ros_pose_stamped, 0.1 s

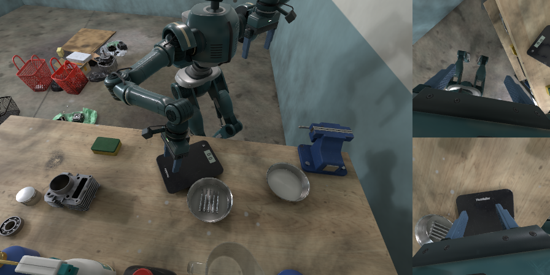R 436 -514 84, 2 -25 -97, -99 15 -5, 63. L 347 -63 306, 0 0 -100, 0 -100 0, 110. Camera 777 -659 664, -47 41 -78, 62 78 4
right_pose: {position: {x: 0.4356, y: -0.5137, z: 0.0836}, orientation: {x: 0.645, y: -0.753, z: 0.102, w: 0.077}}
right_gripper: {position: 0.0635}
left_pose: {position: {x: 0.3470, y: -0.0626, z: 0.3058}, orientation: {x: 1.000, y: 0.001, z: 0.000, w: 0.001}}
left_gripper: {position: 0.1100}

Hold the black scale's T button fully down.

right_pose: {position: {x: 0.4690, y: -0.4723, z: 0.0980}, orientation: {x: 0.680, y: -0.726, z: 0.102, w: 0.036}}
right_gripper: {position: 0.0340}
left_pose: {position: {x: 0.3470, y: -0.0625, z: 0.3057}, orientation: {x: 1.000, y: 0.001, z: 0.000, w: 0.001}}
